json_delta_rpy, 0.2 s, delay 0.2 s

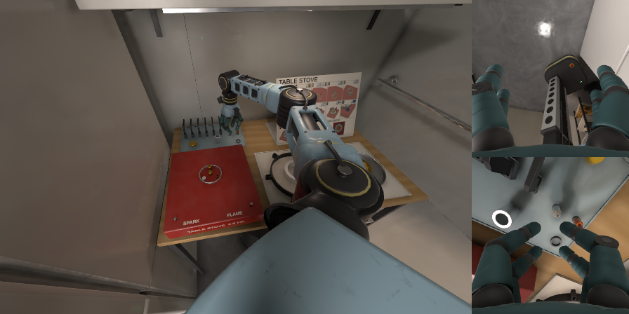R 524 -526 922, -2 1 -100, -18 -98 -1, 22, tips 19 -19 131, 19 19 131, -19 20 131, -19 -19 131. L 157 459 1133, -5 7 -100, 83 -55 -8, 112, tips 19 66 131, 19 -66 131, -19 -66 131, -19 66 131. Base. Head -50 47. Camera 103 -61 1396, 44 -52 -74, -76 -64 0

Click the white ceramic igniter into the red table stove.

{"right": {"position": {"x": -0.5, "y": -0.5, "z": 0.8}}}
